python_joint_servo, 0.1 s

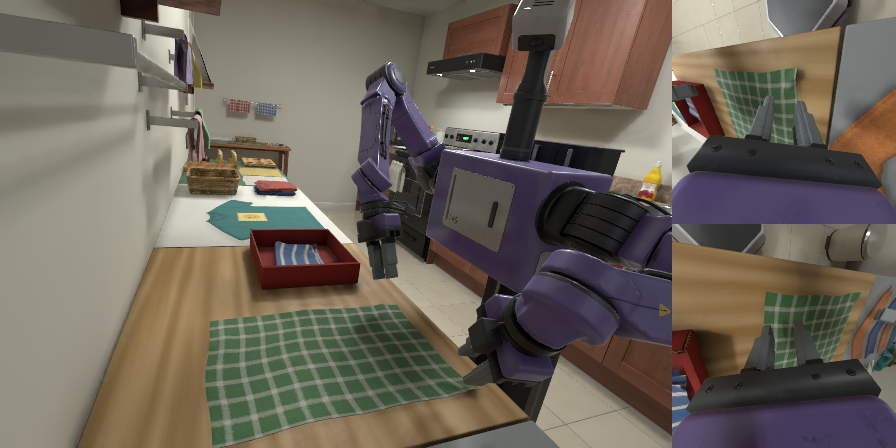R joints 147 16 40 128 -6 -28 29, 340 17 80, -7 47 -88, -27 84 47, 30. L joints 115 103 65 128 -33 -99 40, 337 301 74, -7 -54 -84, 25 81 -54, 29. Torso joints 647. Base. Camera 690 623 393, -33 -90 -30, -94 31 11
right.servo_j([2.559, 0.273, 0.707, 2.230, -0.106, -0.488, 0.514])
right.gripper.move(0.030)
left.servo_j([2.005, 1.798, 1.136, 2.240, -0.577, -1.733, 0.692])
left.gripper.move(0.029)
torso.move(0.647)
base.move(0.000, 0.000, 0.000)

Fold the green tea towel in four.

right.servo_j([2.540, 0.264, 0.726, 2.165, -0.121, -0.586, 0.475])
left.servo_j([2.020, 1.726, 1.140, 2.209, -0.569, -1.756, 0.640])
